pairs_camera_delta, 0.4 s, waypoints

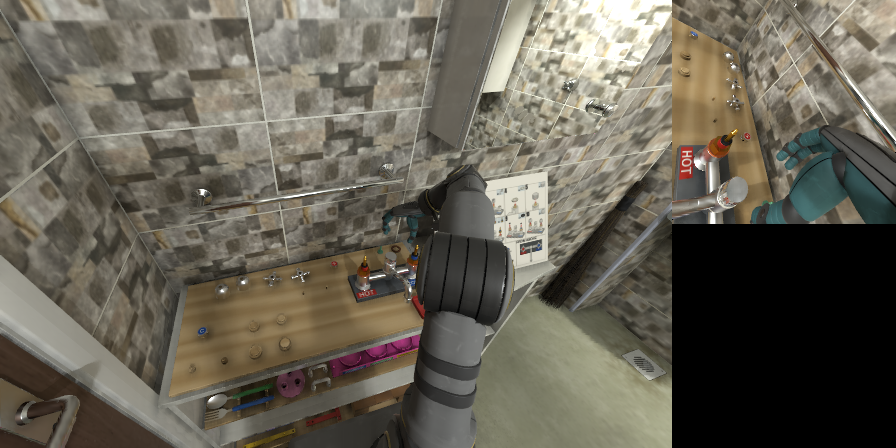R 165 27 701, -3 76 65, -82 -39 42, 52, tips 13 7 105, 20 71 106, 5 71 105. Camera 668, 0 -78 -63

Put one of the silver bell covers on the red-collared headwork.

position x=-157 y=+56 z=-4 rotation rx=-0.4 ry=-5.6 rz=-5.0 grip=+1 thumb thumb_x=+0 thumb_y=+0 thumb_z=+0 index index_x=+0 index_y=+0 index_z=+0
